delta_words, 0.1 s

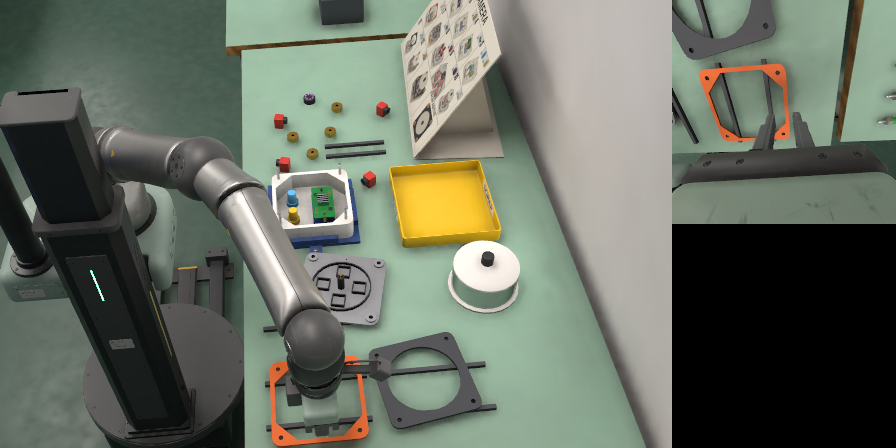R -51 1035 554, -1 100 4, 10 4 -99, 25. Base. Camera 1912, -2 74 68, 100 3 0

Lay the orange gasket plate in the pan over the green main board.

R right 1 down 18 near 5 tipaway 0
